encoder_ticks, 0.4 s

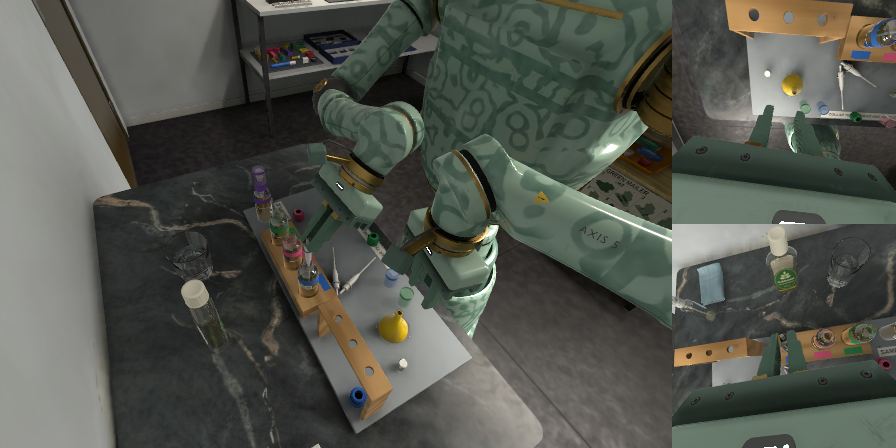R joints 57 1 -69 100 57 -126 113, 495 56 184, 61 4 -79, 6 -100 0, 11. L joints 87 54 -89 126 114 -106 96, 388 213 187, 0 0 -100, -15 -99 0, 30. Torso joints 322. Base. Camera 645 369 607, -35 -57 -74, -88 47 6
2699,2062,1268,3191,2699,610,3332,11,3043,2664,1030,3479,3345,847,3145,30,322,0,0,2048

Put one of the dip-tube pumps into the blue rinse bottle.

2688,2082,1220,3161,2637,707,3311,8,3042,2664,1030,3479,3345,847,3145,30,322,0,0,2048
